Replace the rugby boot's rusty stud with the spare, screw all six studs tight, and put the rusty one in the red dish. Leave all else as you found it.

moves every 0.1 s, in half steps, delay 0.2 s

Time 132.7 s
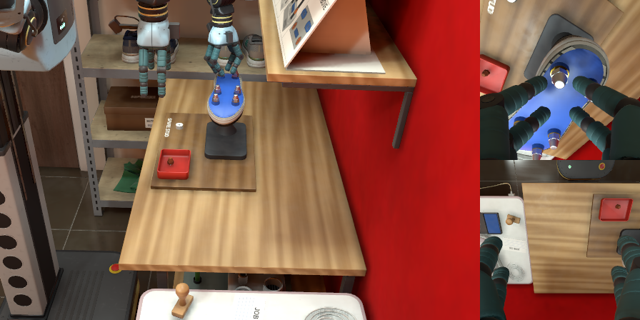C534 R461631515500600500498500600112t519434631i519566631m481566631r481434631e412552460 L497674620507599488587500549025t519520631i519480631m481481630r481519631e434599671

L498500500
hold
L498500500
Lt500495500i500505500m500504500r500495500
L500500500500498502500
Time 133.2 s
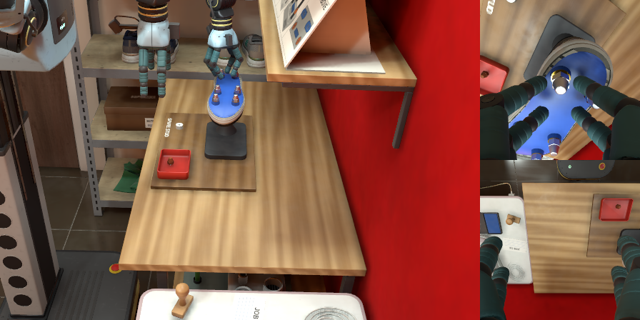C534 R461631515500600500498500600112t519434631i519566631m481566631r481434631e412551460 L497676620507599488587500549025t519521631i519479631m481480631r481520631e435599671

Lt500495500i500505500m500504500r500495500
Lt500495500i500505500m500504500r500495500
L496498500500512500500t500496500i500505500m500504500r500495500
L492498498500534500500t499500500i500500499m500504500
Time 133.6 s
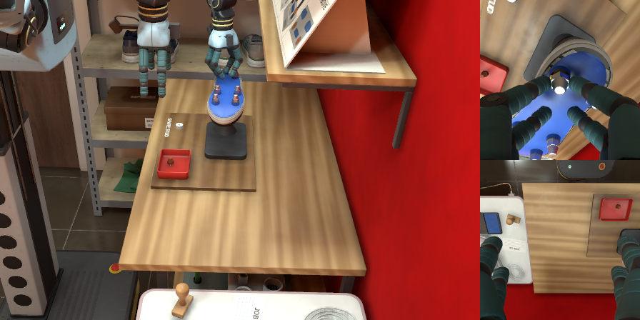C534 R461631515500600500498500600112t519434631i519566631m481566631r481434631e412551460 L497676620506599488587501550015t519515631i519484631m481484631r481515631e435600671

L488500497500566500500t500497498i500506497m500504498r500496498e504500498
L484500497500598500500t500493497i500512495m500508496r500492496e508500494
L482500499500620500500t500490496i500515494m500511495r500488494e510502490
L480498501500630500500e510504490
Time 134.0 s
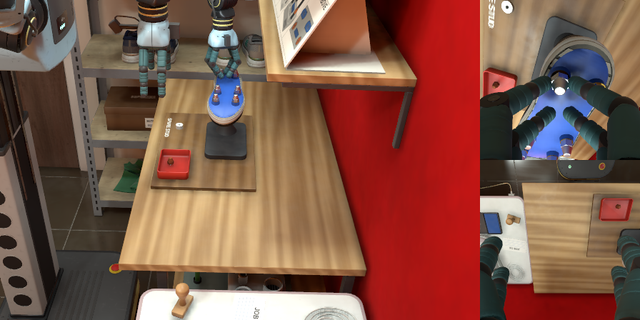C534 R461631515500600500498500600112t519434631i519566631m481566631r481434631e412551460 L496676619503599487596501527013t519515631i519485631m481489630r481510630e435600671

L480498505500636500500e511504487
L480498509500636500500e513504485
L483498513500636500500e511502487
L487498515500636500500e509504488
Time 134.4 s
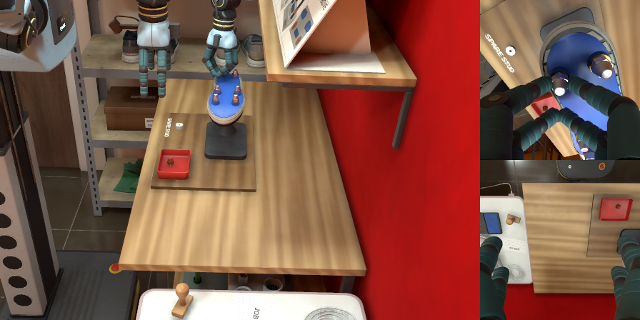C534 R461631515500600500498500600112t519434631i519566631m481566631r481434631e412552460 L493676620493599489587501451012t519514630i519486631m481493628r481506628e437600669

L489498517500636500500e511500487
L493498518500636500500e510496490
L497498518500636500500
L501498518500636500500
